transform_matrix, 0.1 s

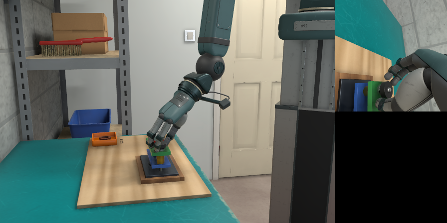R 540 -298 99, 4 -42 -91, 99 -8 8, 37, tips 15 21 124, 24 73 125, 6 73 125. Base. Camera 1235 104 350, -86 -47 -21, -48 88 -1
matrix: 0.101 0.994 0.036 0.540 0.905 -0.076 -0.418 -0.298 -0.413 0.075 -0.908 0.099; gripper: 0.037; thumb: 0.015 0.021 0.124; index: 0.024 0.073 0.125; middle: 0.006 0.073 0.125
base: 0.000 0.000 0.000

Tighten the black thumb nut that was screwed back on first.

matrix: 0.102 0.994 0.036 0.540 0.905 -0.078 -0.419 -0.298 -0.414 0.075 -0.907 0.099; gripper: 0.028; thumb: 0.015 0.025 0.124; index: 0.023 0.068 0.125; middle: 0.006 0.068 0.125
